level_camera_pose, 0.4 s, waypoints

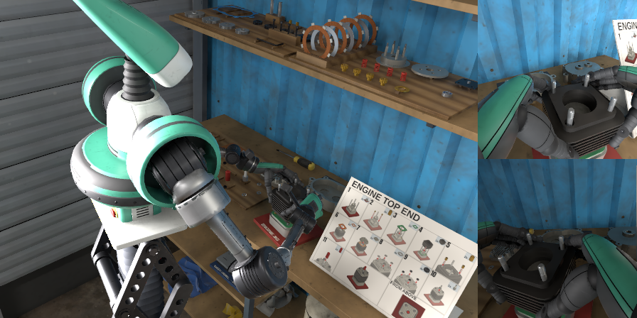R 237 911 1217, -29 65 70, 81 -22 54, 96, tips 13 -14 122, 20 112 121, 2 106 126, -14 101 123, -28 103 103. L 201 904 1275, 47 73 -49, -85 23 -47, 96, tips 14 13 122, 20 -109 123, 2 -105 127, -14 -97 123, -28 -99 105. Base. Camera 1038, 2 52 85, 100 -5 0
R559728554471565570581478554096t500500500i500500500m500500500r500500500l500500500 L550726569547573451415523453096t500500500i500500500m500500500r500500500l500500500 B500500500

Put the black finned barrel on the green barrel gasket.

R559729555471564571581477554093t503524503i499468507m504485501r501497500 L550728568548573450415523453091t502474503i498518505m503524500r501506500l500501500
